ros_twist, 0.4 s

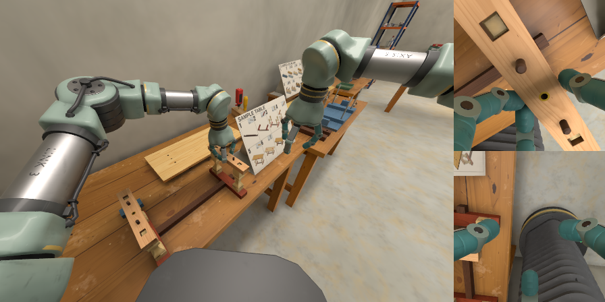R 516 -172 290, 6 1 -100, -91 -42 -6, 62, tips 0 -39 147, 33 19 146, -33 20 147. L 565 55 171, 7 -9 -99, 71 -70 11, 28, tips 0 38 146, 4 -12 143, -10 -11 142. Base. Head 5 39. Camera 112 6 577, 77 6 -64, 8 -100 0

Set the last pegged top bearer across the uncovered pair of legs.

right_twist: {linear: {x: 0.000, y: 0.000, z: 0.000}, angular: {x: 0.00, y: 0.00, z: 0.00}}
right_gripper: {position: 0.062}
right_thumb: {thumb_x: 0.000, thumb_y: 0.000, thumb_z: 0.000}
right_index: {index_x: 0.000, index_y: 0.000, index_z: 0.000}
right_middle: {middle_x: 0.000, middle_y: 0.000, middle_z: 0.000}
left_twist: {linear: {x: 0.001, y: -0.001, z: -0.001}, angular: {x: 0.00, y: 0.00, z: 0.00}}
left_gripper: {position: 0.067}
left_thumb: {thumb_x: 0.000, thumb_y: 0.027, thumb_z: 0.000}
left_index: {index_x: 0.075, index_y: -0.027, index_z: 0.008}
left_middle: {middle_x: -0.053, middle_y: -0.021, middle_z: 0.011}
cmd_vel: {linear: {x: 0.000, y: 0.000}, angular: {z: 0.000}}
head: {pan: 0.00, tilt: 0.00}
